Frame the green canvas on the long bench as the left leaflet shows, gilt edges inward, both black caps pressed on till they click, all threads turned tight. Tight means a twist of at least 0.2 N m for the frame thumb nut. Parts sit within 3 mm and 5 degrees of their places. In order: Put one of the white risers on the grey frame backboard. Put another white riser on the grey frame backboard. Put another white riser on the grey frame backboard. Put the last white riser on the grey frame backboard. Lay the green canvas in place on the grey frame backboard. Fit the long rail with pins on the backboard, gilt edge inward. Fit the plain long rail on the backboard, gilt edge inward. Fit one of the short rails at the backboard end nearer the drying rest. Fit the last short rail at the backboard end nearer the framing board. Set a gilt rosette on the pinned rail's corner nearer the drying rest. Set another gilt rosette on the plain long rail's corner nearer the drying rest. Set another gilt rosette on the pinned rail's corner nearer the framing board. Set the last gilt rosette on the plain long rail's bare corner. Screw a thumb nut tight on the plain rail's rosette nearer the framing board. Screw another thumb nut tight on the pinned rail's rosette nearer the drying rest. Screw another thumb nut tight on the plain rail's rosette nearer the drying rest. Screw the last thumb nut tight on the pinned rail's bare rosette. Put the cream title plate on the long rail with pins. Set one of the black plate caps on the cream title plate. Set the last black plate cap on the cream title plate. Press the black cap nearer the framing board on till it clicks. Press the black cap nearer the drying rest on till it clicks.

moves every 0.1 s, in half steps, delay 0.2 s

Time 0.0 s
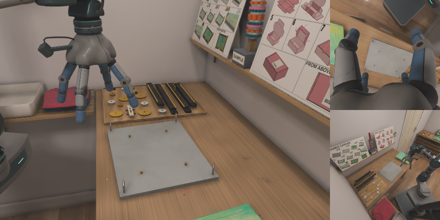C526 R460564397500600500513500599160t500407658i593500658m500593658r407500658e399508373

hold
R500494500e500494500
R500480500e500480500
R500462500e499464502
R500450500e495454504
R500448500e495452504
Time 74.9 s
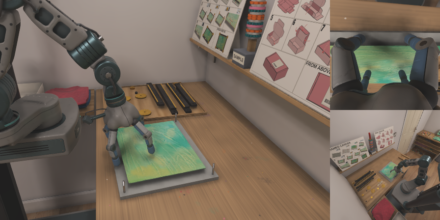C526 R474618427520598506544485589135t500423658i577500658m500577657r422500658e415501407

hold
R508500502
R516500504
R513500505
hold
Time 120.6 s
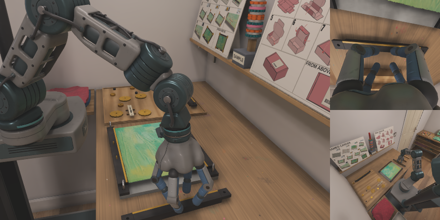C526 R514614367507600494593492464047t500467658i533500657m500533658r467500657e451512389

R503498490508514507500
hold
R498500499500500500500
hold
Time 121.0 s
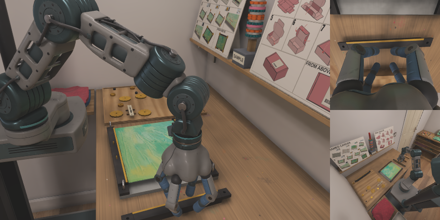C526 R514614364500600500589500454047t500467658i533500657m500533658r467500657e454514385

R500500500
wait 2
R496508516500496500500
R490518531500494500500
R486524533500494500500
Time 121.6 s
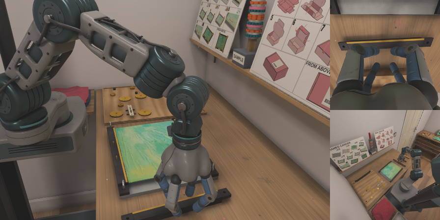C526 R514614365500600500589500455047t500467658i533500657m500533658r467500657e454514386

R489526528500494500500
R494530515
R497530505
R500518500
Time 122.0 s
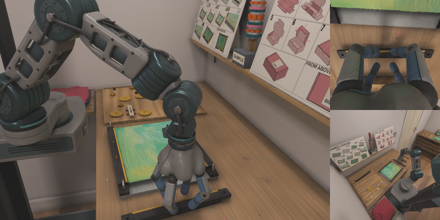C526 R512620371500600500591500458047t500467658i533500657m500533658r467500657e455514388

R500506500
hold
hold
Rt500505500i496500501m500495500r504500501
hold
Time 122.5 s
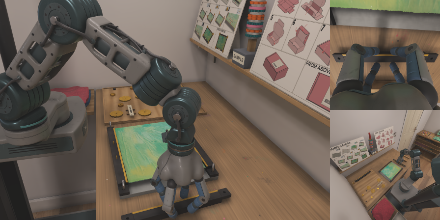C526 R512622371500600500591500458047t500467658i533500657m500533658r467500657e456515388

Rt500505500i495500500m500494500r505500500
Rt500504498i493500497m500493497r507500497
Rt500513493i479500490m500479490r521500490
Rt500522489i467500482m500467481r533500482
R500494500t500523489i465500480m500464479r535500480
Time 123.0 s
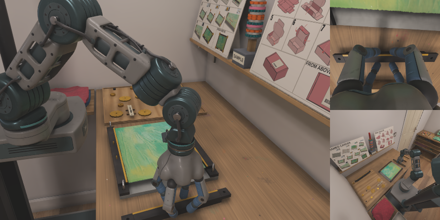C526 R512622371500600500591500458040t500471658i530500658m500530658r469500658e455515388

R498474499t500518491i471500483m500471483r529500483
R498444503t500519490i470500482m500470482r530500482
R495424520m500469482
R490426543500502500500
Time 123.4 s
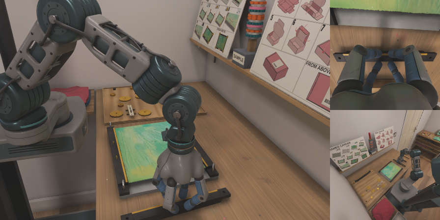C526 R512620371500600500591500458029t500476655i525500655m500524655r476500655e454514388

R484452574500504500500
R479480594500506500500e470478538
R481500588500506500500e480490532
R485506563502506501500
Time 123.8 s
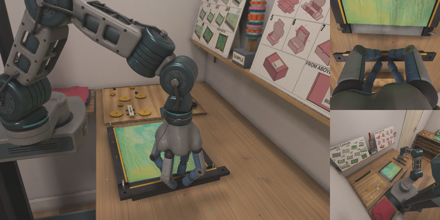C526 R510606379501600500590499457029t500476655i525500655m500524656r476500655e447507393

R493504533
hold
R499500502
hold
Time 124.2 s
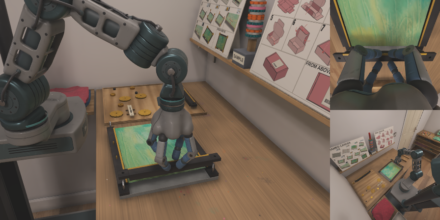C526 R507607393500600500588500453029t500476655i525500655m500524656r476500655e445505398

hold
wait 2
R498512499499500502500
R498526499
R498532499
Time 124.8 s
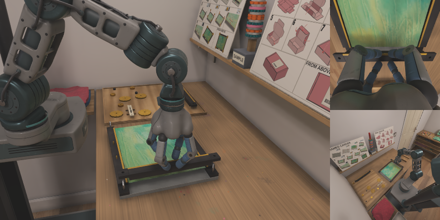C526 R507608393500600500589500454029t500476655i525500655m500524656r476500655e445505398

R498526499
R498514499
hold
hold
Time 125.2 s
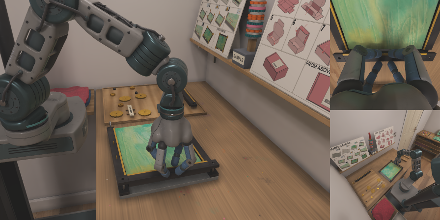C526 R507613393500600500589500454029t500476655i525500655m500524656r476500655e448507398

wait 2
R500510500
R501520498
R501522498
R501516498
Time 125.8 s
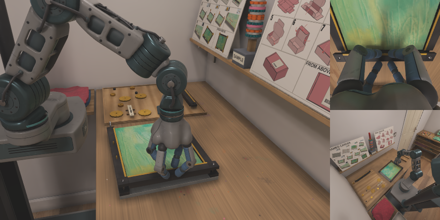C526 R507615393500600500589500453029t500476655i525500655m500524656r476500655e449508398

R500510500
hold
hold
hold
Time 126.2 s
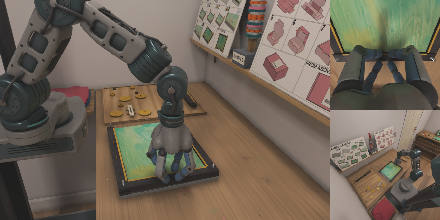C526 R507618393499600500588501453029t500476655i525500655m500524656r476500655e450508398

Rt500517492i473500485m500472484r527500485
Rt500507497i486500494m500486493r514500494
Rt500496501i502500500m500503500r498500500
Rt500491502i508500502m500509501r491500502
Rt500490503i510500503m500511502r490500503
Rt500494502i508500502m500507502r492500502
R500484500t500499501i503500501r497500501
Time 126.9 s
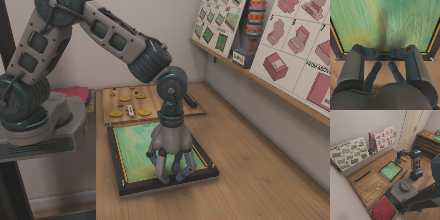C526 R507617393500600500588500453040t500470656i528500656m500529656r471500656e450508398

R500454500
R503440520500494500500
R508448555500486500500
R513468587500476500500
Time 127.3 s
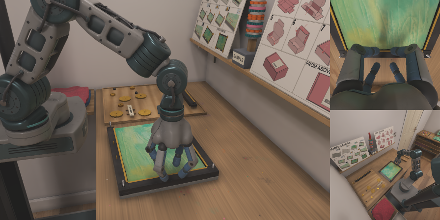C526 R507610394500600500589500455048t500467658i533500658m500533658r466500658e446506399

R516486603500472500500
R516498610499470502500
R517500613499470502500e524512543
R517500613500470500500e527512545
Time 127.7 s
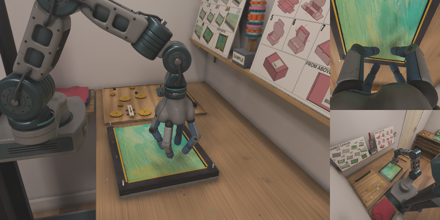C526 R510606414500600500596500472047t500467658i533500658m500533658r466500658e449504406

R514500611501470498500e529510546
R517502613502470501500
R517502613502468501500
R517500613501468498500
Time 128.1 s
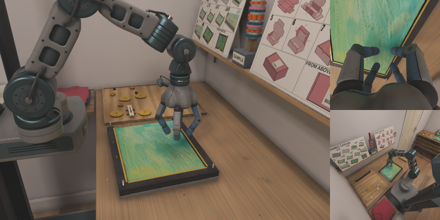C526 R514606438499600499600501494047t500467658i533500658m500533658r466500658e455506416

R517500613501470498500
R515500612500470500500
R518500611500470500500
R516500610500470500500
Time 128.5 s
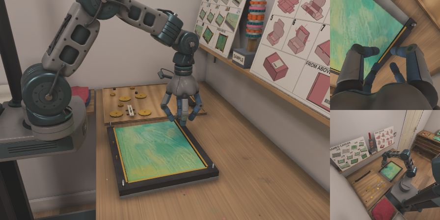C526 R517606458500600499599500513047t500467658i533500658m500533658r466500658e460508425

R515502612502470501500e535526565
R517500613503470499500e534530567
R517500613501470498500e532532573
R515500612501470498500e531530575
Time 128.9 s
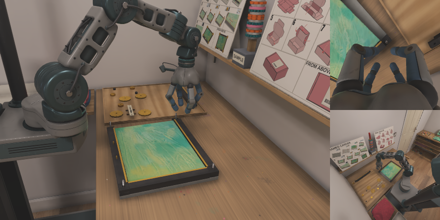C526 R521606482499600499594501535047t500467658i533500658m500533658r466500658e468512439

R515502612500470500500e530532577
R518500611500470500500e532534582
R518500611501470498500e527536582
R517502613501470498500e526540585
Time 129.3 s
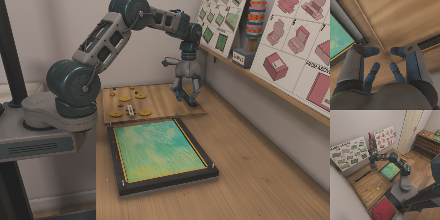C526 R525606505499600499584501555047t500467658i533500658m500533658r466500658e475519454

R515500612501470498500e524544589
R515500612501470498500
R515502612503470499500
R516504610502470501500
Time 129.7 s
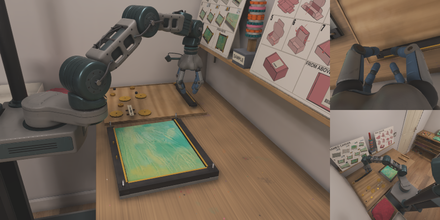C526 R529606531500600499568501573047t500467658i533500658m500533658r466500658e483530478

R516508606500472500500
R511518582501478498500
R505532544
R503530511501496498500
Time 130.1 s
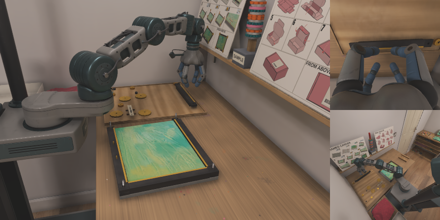C526 R532608553499600499552501585047t500467658i533500658m500533658r466500658e486541497

R503516499
hold
hold
hold
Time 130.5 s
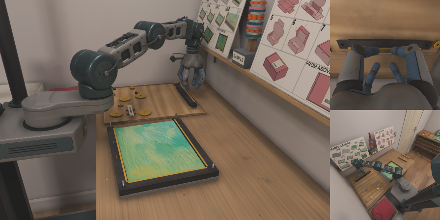C526 R532612554499600499550501586047t500467658i533500658m500533658r466500658e486543499

hold
hold
R484508496501502498500
R468518491
R466522488
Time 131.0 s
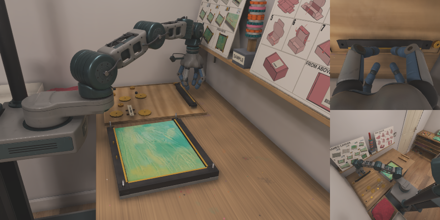C526 R532612554500600500551500586047t500467658i533500658m500533658r466500658e486542498

R471524491e488498480
R482530495
R494530499
R500518500500502500500
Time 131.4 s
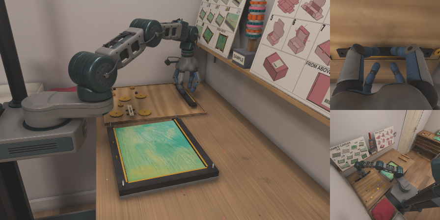C526 R526617552501600500551500586047t500467658i533500658m500533658r466500658e483541495

hold
hold
hold
hold
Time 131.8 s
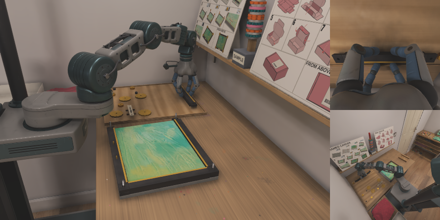C526 R525620552501600500552500585047t500467658i533500658m500533658r466500658e483542495

Rt500506500i494500500m500494500r506500500
hold
Rt500506500i494500500m500494500r506500500
Rt500506498i492500497m500492497r508500497
Rt500515492i478500489m500478489r522500489
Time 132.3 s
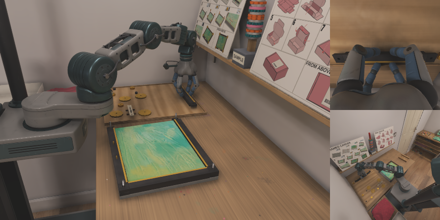C526 R525620552501600500552500585041t500470658i531500658m500531658r469500658e483542495

Rt500523487i466500480m500466480r534500480
R500484500t500524487i465500479m500464479r536500479
R501458498t500518491i471500483m500471483r530500483
R497428494500504500500t500519490i470500482m500470482r530500482
R488412480500510500500r531500482
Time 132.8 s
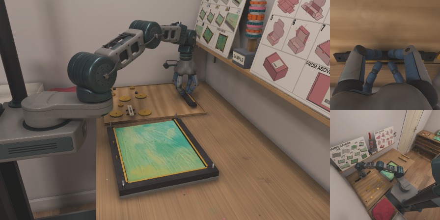C526 R525618552500600500552500585029t500476655i524500655m500524655r475500655e483540494

R475426454500524500500
R460458425500540500500e472446420
R448482404499552502500
R445492398501556503500
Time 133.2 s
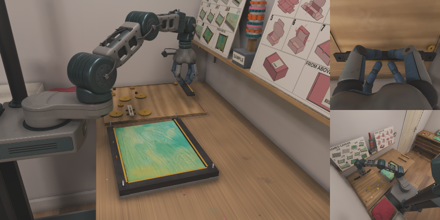C526 R522603546501600500562499578029t500476655i524500655m500524655r475500656e478529484

R444498400501556503500
R442500399500556500500
R441500396499556502500
R443500397499556502500
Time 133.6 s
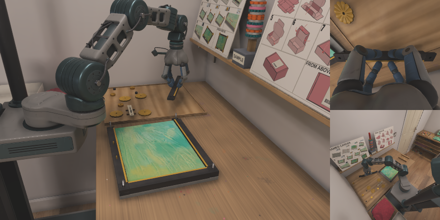C526 R512602528501600500585499552029t500476655i524500655m500524655r475500656e472521469

R445500398501556503500
R444498400501556503500
R443498397499556502500
R445500398499556502500e441472421
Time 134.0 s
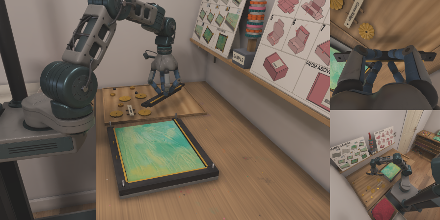C526 R498602504501600501600499509029t500476655i524500655m500524655r475500656e457509446

R444500400499556502500e437476424
R446500401499556502500
R457510421499544502500
R476530457499524502500
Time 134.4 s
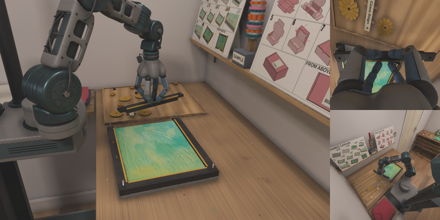C526 R486602482501600501595499468029t500476655i524500655m500524655r475500656e444503430

R493532484499508502500
R499518497
hold
hold
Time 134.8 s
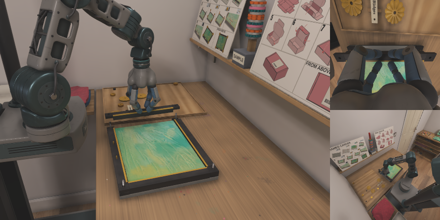C526 R481606474500600500589500453029t500476655i524500655m500524655r475500656e442502427

hold
hold
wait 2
R500514500
R501528498500502500500
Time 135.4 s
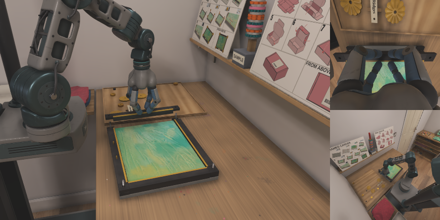C526 R481607474500600500589500454029t500476655i524500655m500524655r475500656e442502428

R503530499
R500524500
R498514499
R498506499
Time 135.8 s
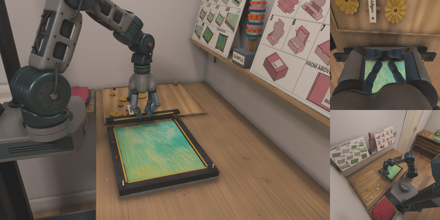C526 R481611474500600500588500453029t500476655i524500655m500524655r475500656e444504429

hold
hold
hold
R497508501
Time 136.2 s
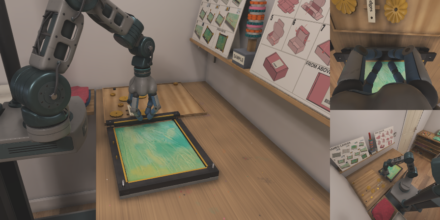C526 R481613474500600500588500453029t500476655i524500655m500524655r475500656e444504430

R497518501
R497522501
R497520501
R497512501
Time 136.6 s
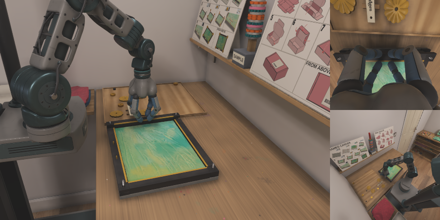C526 R481616474500600500588500453029t500476655i524500655m500524655r475500656e445505431

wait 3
Rt500516492i473500485m500473485r527500485
Rt500503497i490500494m500490494r510500494
Rt500487502i511500501m500510501r490500501
Rt500481503i518500502m500518502r482500502
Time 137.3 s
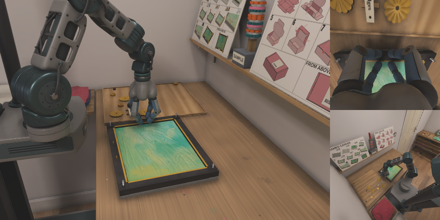C526 R481618474500600500588500453029t500476655i524500655m500525655r475500656e446506432

Rt500482503i520500503m500520503r479500503
Rt500492501i512500502m500512502r488500502
Ri504500500m500504500r496500500
hold
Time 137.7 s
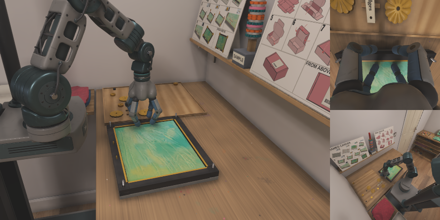C526 R481618474500600500588500453066t500457658i542500658m500542658r458500658e446506432

R502484501
R502454501
R498440512500484500500
R496448532500458500500
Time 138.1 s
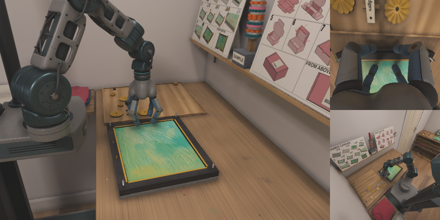C526 R481615474500600500588500453066t500457658i542500657m500542657r457500657e445505431

R498468549497436501500
R498486556497426501500
R496496560500422500500e514512536
R495500562500420500500
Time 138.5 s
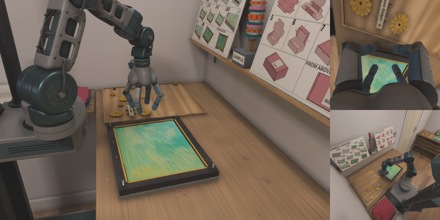C526 R481606483500600500600500491066t500457658i542500657m500542657r457500657e445503433

R495500559500420500500
R495502562500420500500
R496512557500426500500
R495528550500434500500
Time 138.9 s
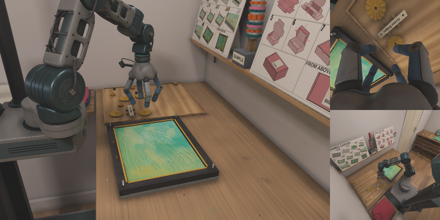C526 R480606496500600500588500547066t500457658i542500657m500542657r457500657e449505441

R497542537500450500500
R499546518500474500500
R500534504
R500516500
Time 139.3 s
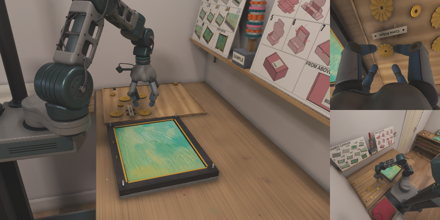C526 R479612503500600499566501575066t500457658i542500657m500542657r457500657e452508448

hold
hold
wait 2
R499514497502500501500
R499528497
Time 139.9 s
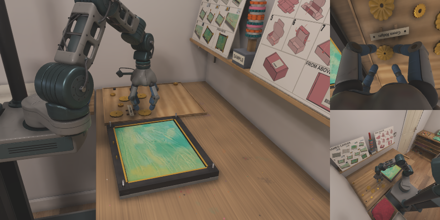C526 R479616504500600499566500576066t500457658i542500657m500542657r457500657e453509451

R499534497e502518508
R500528500
R500516500501500498500
hold
